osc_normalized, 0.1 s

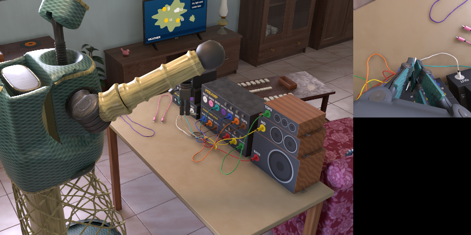R 644 -57 181, -1 -1 -100, 62 79 -1, 6. Base. Camera -526 -1670 1350, 49 70 -52, 83 -56 1

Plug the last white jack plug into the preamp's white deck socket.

[0.083, 0.075, 0.008, -0.003, 0.002, 0.203, 1.00, 0.000, 0.000, 0.000]
